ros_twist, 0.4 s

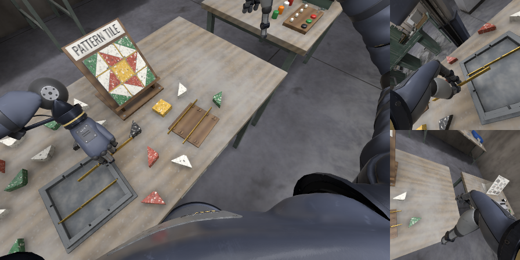R 556 -293 324, 0 0 -100, 100 0 0, 96, tips 15 -12 123, 21 106 124, 4 106 125, -13 107 122, -28 104 102. L 363 200 91, 0 -1 -100, 84 54 0, 0, tips 15 -39 125, 24 -53 126, 6 -53 125, -10 -42 57, -22 -41 52. Base. Camera 114 -16 611, 47 -12 -88, -24 -97 0

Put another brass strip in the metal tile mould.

right_twist: {linear: {x: 0.000, y: 0.000, z: 0.000}, angular: {x: 0.00, y: 0.00, z: 0.00}}
right_gripper: {position: 0.096}
right_thumb: {thumb_x: 0.000, thumb_y: 0.000, thumb_z: 0.000}
right_index: {index_x: 0.000, index_y: 0.000, index_z: 0.000}
right_middle: {middle_x: 0.000, middle_y: 0.000, middle_z: 0.000}
right_ring: {ring_x: 0.000, ring_y: 0.000, ring_z: 0.000}
right_little: {little_x: 0.000, little_y: 0.000, little_z: 0.000}
left_twist: {linear: {x: -0.077, y: 0.198, z: -0.048}, angular: {x: 0.01, y: -0.01, z: -0.08}}
left_gripper: {position: 0.000}
left_thumb: {thumb_x: 0.000, thumb_y: 0.000, thumb_z: 0.000}
left_index: {index_x: 0.000, index_y: 0.000, index_z: 0.000}
left_middle: {middle_x: 0.001, middle_y: -0.001, middle_z: 0.003}
left_ring: {ring_x: 0.000, ring_y: 0.000, ring_z: 0.000}
left_little: {little_x: 0.000, little_y: 0.000, little_z: 0.000}
cmd_vel: {linear: {x: 0.000, y: 0.000}, angular: {z: 0.000}}
